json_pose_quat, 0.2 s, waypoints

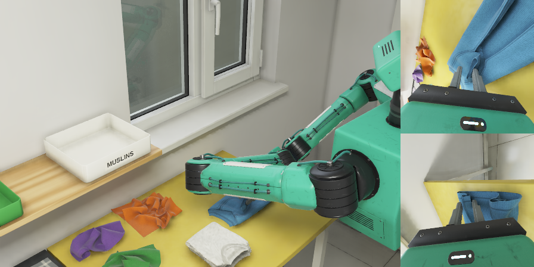R 604 -148 809, 60 7 -80, -79 -8 -60, 24. L 531 51 829, 49 37 -79, -63 -47 -62, 26. Base. Camera -435 1129 1907, 65 -58 -49, -67 -75 0
{"right": {"position": [0.604, -0.148, 0.809], "rotation": [0.237, -0.704, 0.635, -0.212], "gripper": 0.024}, "left": {"position": [0.531, 0.051, 0.829], "rotation": [0.292, -0.846, 0.421, -0.146], "gripper": 0.026}, "base": [0.000, 0.000, 0.000]}

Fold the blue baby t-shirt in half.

{"right": {"position": [0.595, -0.149, 0.808], "rotation": [0.214, -0.712, 0.642, -0.189]}, "left": {"position": [0.525, 0.047, 0.829], "rotation": [0.271, -0.853, 0.426, -0.132]}}
